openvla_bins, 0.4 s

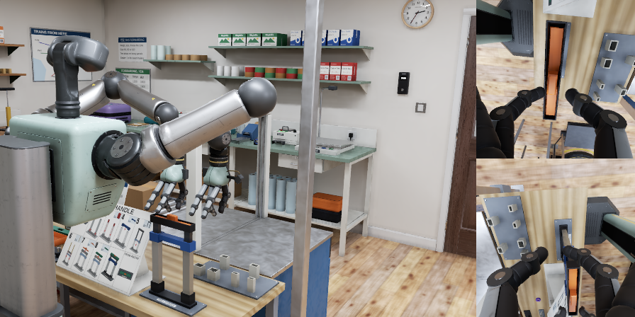R -65 164 1485, -3 98 20, -55 15 -82, 19, tips 0 -19 145, 23 103 129, 0 18 146, -23 103 129. L -215 159 1555, -6 99 16, 56 -10 82, 26, tips 0 22 145, 23 -101 130, 0 -21 146, -23 -101 131. Base. Camera 814, 2 -98 -20

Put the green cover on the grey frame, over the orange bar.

128 128 128 128 128 128 39 128 128 128 128 128 128 128 128 128 128 128 128 156 114 166 133 129 124 53 128 128 128 128 129 129 128 128 128 128 128 128 128 128 128
